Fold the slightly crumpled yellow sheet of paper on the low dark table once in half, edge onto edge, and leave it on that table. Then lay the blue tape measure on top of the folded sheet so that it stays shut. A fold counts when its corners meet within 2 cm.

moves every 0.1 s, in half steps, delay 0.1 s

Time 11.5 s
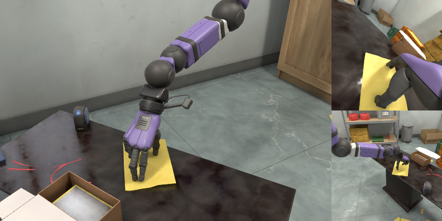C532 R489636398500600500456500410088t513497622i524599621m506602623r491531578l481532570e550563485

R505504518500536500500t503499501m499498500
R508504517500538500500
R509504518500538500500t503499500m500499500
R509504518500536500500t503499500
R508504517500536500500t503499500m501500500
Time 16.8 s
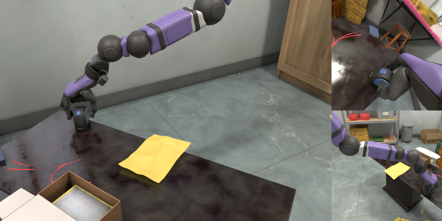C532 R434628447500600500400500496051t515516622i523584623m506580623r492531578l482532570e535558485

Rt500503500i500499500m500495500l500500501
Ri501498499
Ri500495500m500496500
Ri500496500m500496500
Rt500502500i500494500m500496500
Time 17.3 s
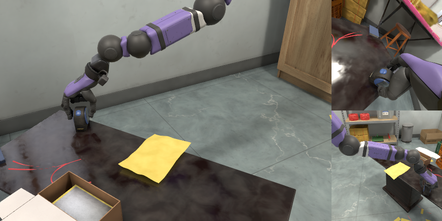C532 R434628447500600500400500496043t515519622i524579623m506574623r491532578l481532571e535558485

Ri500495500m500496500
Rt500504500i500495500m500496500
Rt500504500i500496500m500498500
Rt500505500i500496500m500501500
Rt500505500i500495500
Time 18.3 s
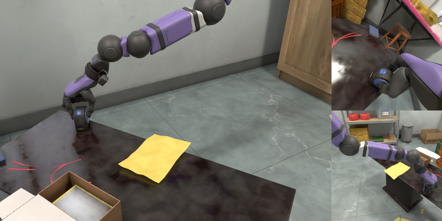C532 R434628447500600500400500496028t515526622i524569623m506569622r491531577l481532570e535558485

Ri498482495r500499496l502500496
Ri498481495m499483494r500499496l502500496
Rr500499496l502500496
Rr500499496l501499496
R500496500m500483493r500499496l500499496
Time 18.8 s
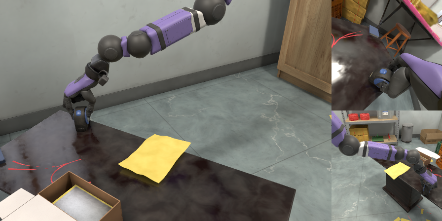C532 R434628447500600500400500496026t515527622i524568623m505568623r492530572l484531563e535558485

R500472500500498500500
R502446497r500499496l500500497
R513440487500492500500
R528452476500484500500r500500496l501501498
R548472465501474498500
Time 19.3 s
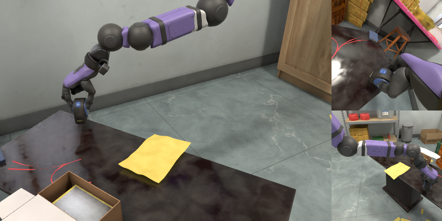C532 R436619446500600500400500492026t515528622i524568623m506568623r492528567l483530558e537559486

R562486455501468498500
R569494447500464500500r500500497
R572494447500462500500
R572496447498462499500
R570496446498462499500
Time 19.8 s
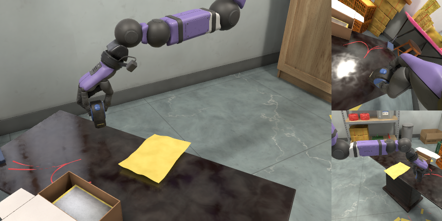C532 R452616434500600501407500463026t515528622i524568623m506568623r492529565l484531556e547563489

R570496446498462499500
R570494446500462500500
R570496446500462500500
R570496446498462499500
R570496446498462499500
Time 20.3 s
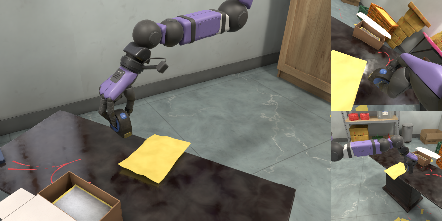C532 R471615420500600501425500434026t515528622i524568623m506568623r492528565l484531556e554566493

R568494445498462499500
R567494446498462499500
R559494451498466499500
R546496463500474500500
R532498473500482500500
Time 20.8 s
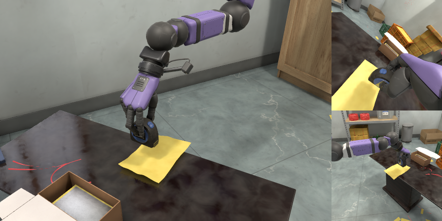C532 R488614407500600500449500414026t516528622i524568623m506568623r492528565l484531556e556566492

R514498486
R503498495
hold
hold
R504522498
R506546494500502500500
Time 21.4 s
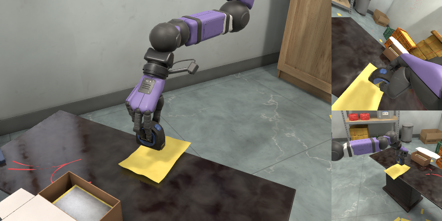C532 R491614404500600500454500411026t516528622i524568623m506568623r492528565l484531556e555566492

R509556497
R506546499
R500534500
R498524499
R499514497
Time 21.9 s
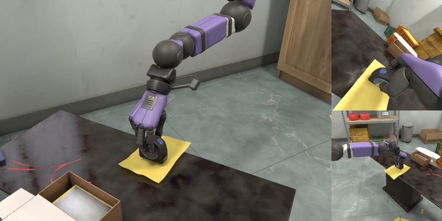C532 R492626404500600500453500412026t516528622i524568623m506568623r492528565l484531556e556566492

R501508498t503526490i498485496m500487495
Rt501509497i499495499m500495498r500500499
Rt500499500i500501500m500501500r500500501l500500501
Rt500498500i500502500m500502500r499500500l499500500
Rt500498500i500503500m500503500r500500499l500500499
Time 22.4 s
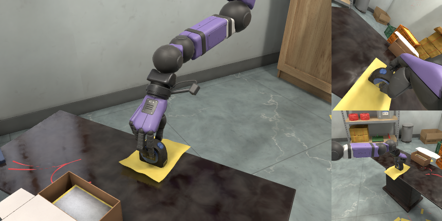C532 R492628404500600500453500412028t516526622i524569623m506569623r492528565l484531556e556566491

Rt500497500i500504500m500504500r500500499l501500500
Rt500493500i500506500m500506500r500501505l500500502
Rt500494500i500504500m500504500r499501506l499500507
Rt500497500l499501511
Rr499502508
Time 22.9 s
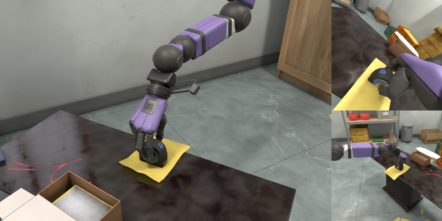C532 R492628403500600500453500412041t515519622i524576623m506576623r492529569l483531559e556566491

Rr500501503l500501504
Rr500501503l500501502
Rr500501503l500501502
hold
Rl500500504
R500496500t500498500i500502500m500503500
R500470500l500500501
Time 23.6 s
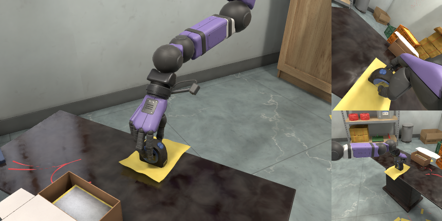C532 R492628404500600500453500412042t515519622i524576623m506576623r491531578l482533569e556566491

R502444504t500496500i500504500m500504500l500500501
R508438517t500496500i500505500m500504500
R519450537t500496500
R534476561t500494500i500505500m500505500
R544500578t500496500
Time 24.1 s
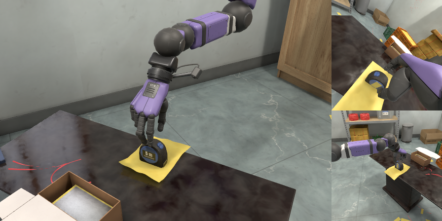C532 R494616407499600500453500412052t515514622i524582623m506582623r491532578l481532570e559567495

R552526588501502498500t500494500i500505500m500505500
R555540587i500504500m500504500
R556550586t500495500i500505500m500505500
R554552584501500498500t500496500m500504500
R553554586t500495500i500504499m500505500
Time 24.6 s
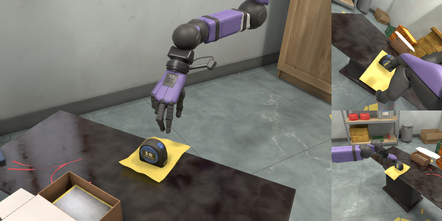C532 R506622428500600500452500412067t515507622i524589623m506588623r491532578l481532571e576569510

R553554586i500504499
R550558579t500494500i500506499m500506500
R546564572t500497500i500503499m500503500
R534568557500502500500t500491500i500508498m500509500
R524568543t500496500i500503499m500504500
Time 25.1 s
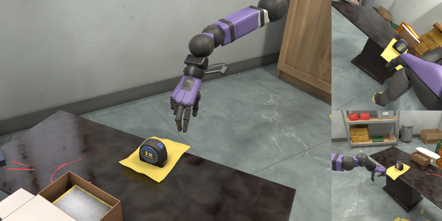C532 R520637449501600500452501412081t515500622i524595622m506596623r491532578l481532571e595565518

R515556527t500492500i500507498m500508500
R508540517499500502500
R503520507
hold
R500500500
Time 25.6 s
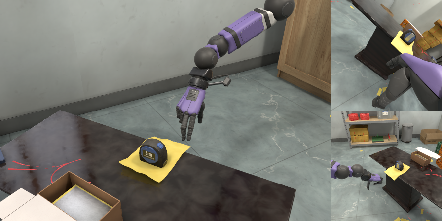C532 R524649456500600500452500413093t515490622i524603619m506605623r491532578l481532571e599564517

hold
hold
Rt517509502i500507497m500503499r500500501
Rt547538497i501520490m499512497r499507516l500501505
Rt559567480i502527482m499529488r494546539l492521526
Rt538586460i503529476m498536480r492584529l481558529
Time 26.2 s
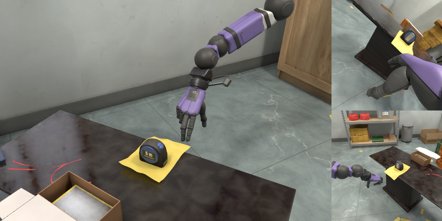C532 R524649456500600500452500413089t548510624i524617613m506613621r491535589l481533574e599564517

Rt497580455m499530480r493593500l477577508
Rt480550471m499516486l485563488
Rm500507492r500527484l496531484
Rt488507498i500501498r500510491l501513489
R498500496t494503498m500502497r500506495l501506494
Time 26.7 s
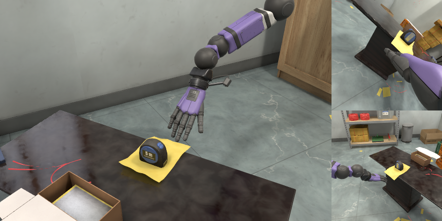C532 R524649456500600500452500413029t560601576i527640592m505649598r483635599l460615587e599564517

R486500478t497502498i500499500r500505495l500504495
R473498461r500504496
R468492454i500500501
R472484459i500500501r500501499
R482472473501498498500
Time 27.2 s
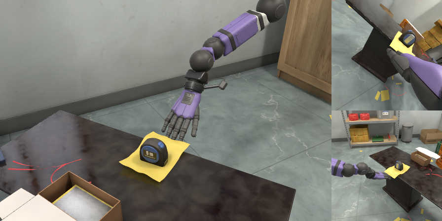C532 R518648448500600500452500413027t556604574i527640592m505651596r483642592l460620581e593566517

R488460482
R488460482r500500499
R486470474
R481484463r499500500
R475492454r500500501
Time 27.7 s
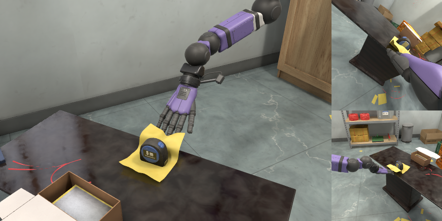C532 R515640442501600500452501412026t556604574i527640593m505651596r483642592l460620581e588567516

R476500457
R480504462
R486504471r500500499
R491504477r500501499
R497502483
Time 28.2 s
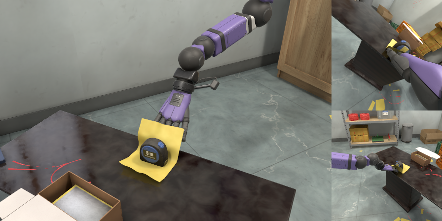C532 R510640433501600500452501412026t556604574i527640593m505651596r482642593l460620581e579568512

R507502486
R522500486
R533500483
R537500481
R531500482
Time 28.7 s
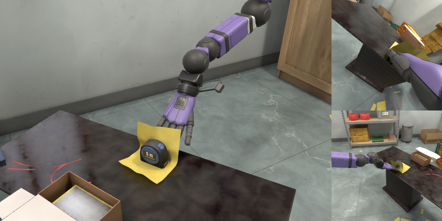C532 R514641429501600500452501412026t556604574i527640593m504651596r482642592l460620581e579568513

R517500489
R501500498
R484500509
R471500514
R461500519
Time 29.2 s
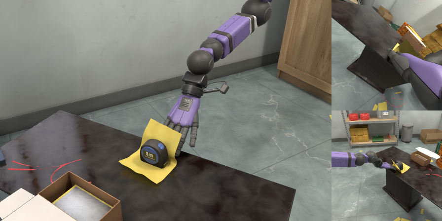C532 R515641428501600500452500412026t556604574i527640593m505651596r482642592l460620581e579568514

R458500523
R457500524
R458500523
R459500521
R462500520m499500500
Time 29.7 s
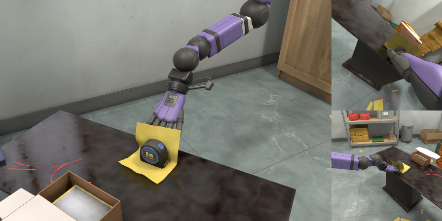C532 R505641433501600500452500412026t556604574i527640593m505651596r482642592l460620581e577569510

R474498517
R488496514
R511492517
R528486523
R544474532
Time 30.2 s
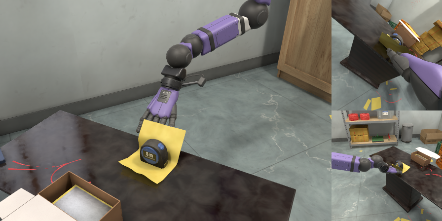C532 R502639438501600500452500412026t556604574i527640593m504651596r482642592l460620581e576569509

R551464539
R552450537
R547438531
R537428517502500501500
R526428505
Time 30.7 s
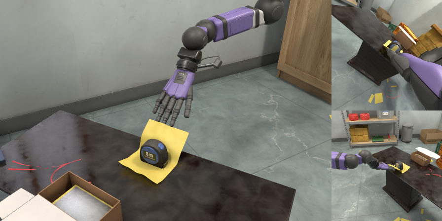C532 R514627446500600500452500412026t556604574i527640593m504651596r482642592l460620581e590567515

R515440496500500500500
R508458496
R502480497
hold
R500500500
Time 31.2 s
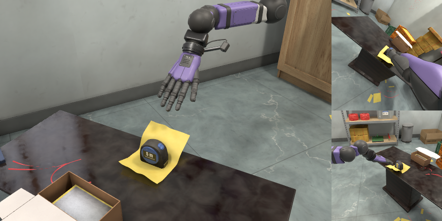C532 R517616446500600500452500412026t556604574i527640593m504651596r482642592l460620581e593566516

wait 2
Rm500499501
Rt510492505i499496505m500497504
Rt522468520i499488512m501488512r500481516l501494507
Rt514439537i498474521m502472520r503433525l504469520
Rt480418543i498473519m502466520r507405503l514431513
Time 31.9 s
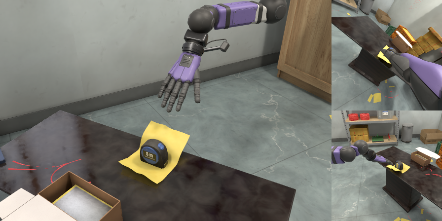C532 R517616446500600500452500412036t572586586i526632601m505643605r482632603l461616585e593566515

Rt444417529m501468514r508415473l518425488
Rt443445512i499487506l512446474
Rt469472500r504484476l509479477
Rt489488497m500497501r500495489l507495488
R497500493t496499498i500495502m500494500r500497493l504498494
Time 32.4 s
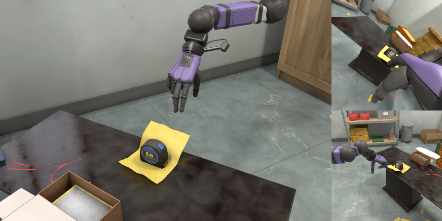C532 R517616446500600500452500412093t519494624i524605618m506606623r491533582l479534576e593566515

R483496467500502500500t496509498i500489504m500487500r500499497l503499496
R465490438500504500500
R454486418500504500500t499510499i500491502m500488500
R453488416500504500500t500512500i500489501m500488500
R458488419500504500500t500511500i500489501m500488500
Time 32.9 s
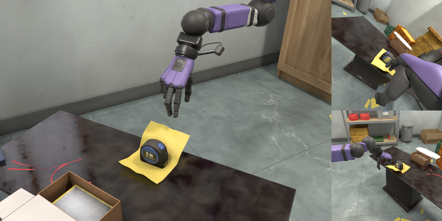C532 R510614433500600501450501413072t515504622i524592622m506591623r491532578l481532571e583568513

R459488422499504502500t500509500m500495500
R457488423499504502500t500506500i500493500m500495500
R461490428500504500500t500501500m500496499r500499499l501500499
R469492446t500496500i500498500m500497500r500500499l501500500
R480494465t500501500i500499500
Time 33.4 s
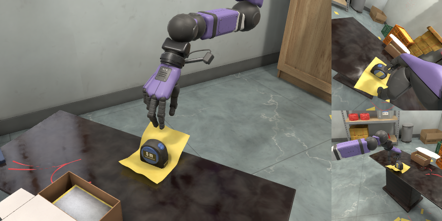C532 R500611414500600501447501415050t515514622i524579623m506579623r491531578l482532570e567568502

R491498484499502502500t500503500i500497500m500498500
Rt501516497i499491499m500492498r500499497l501500498
Rt500502500i500499500m500499500r500499500l501500500
Ri500503500m500503500r500500501
R497502498
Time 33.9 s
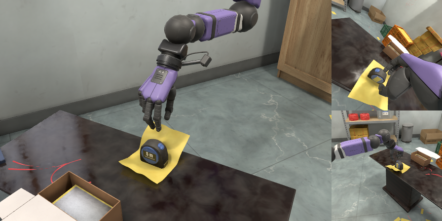C532 R498611411500600500446500416039t515521621i523575623m506575622r492531577l482532570e564568498

R486518478500498500500
R475538459m500500501
R472550455500498500500
R481552468500498500500t500501500m500501500
R492552487t500506499i500497500m500498499r500500498
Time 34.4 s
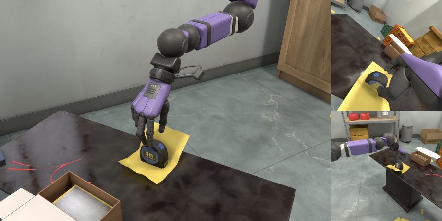C532 R493619404500600501448500415047t515517622i524579623m506579623r491531578l482532570e559567493

R496548495t500501500i500500501m500499500r500500499
R498534499t500504499i500498500m500496499r500500498
R500520500t500498500i500499500m500499500r499500500
R500508500i500499499r499500500
R500504500
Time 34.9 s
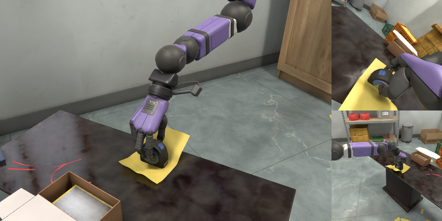C532 R492628402500600501448500415041t515520621i524576623m506577622r491531578l482532570e557566491

Ri500501500
Rt500503500i500496500m500497500
Rt500504500m500496500r501500500
Rt500504500i500496500m500496500
Rt500504500i500497500m500496500
